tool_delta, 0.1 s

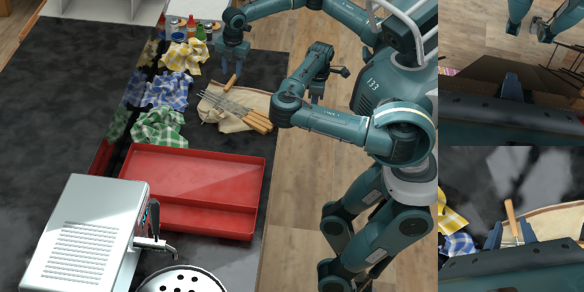R 58 1305 1823, -1 100 0, 93 1 -37, 37. L 321 1315 1647, -1 100 -1, -17 -1 -99, 0. Base. Camera 1359, 1 67 74, 100 -1 0

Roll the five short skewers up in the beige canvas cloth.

R501501508500500500500 L490503489500500499515
